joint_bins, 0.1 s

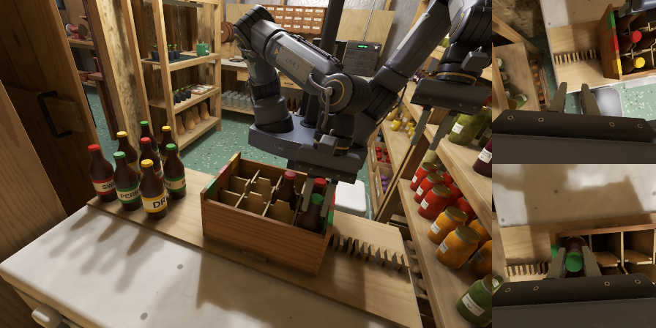R joints -21 62 25 63 -52 67 57, 587 83 178, 27 0 -96, -1 -100 0, 26. L joints -13 -2 -13 110 -17 53 -12, 422 269 295, 33 -10 -94, -27 -96 0, 23. Torso joints 581. Base. Camera 979 64 500, -80 -28 -53, -36 93 5

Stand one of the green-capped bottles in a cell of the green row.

128 128 128 128 128 128 128 115 128 128 128 128 128 128 128 54 128 128 128 128
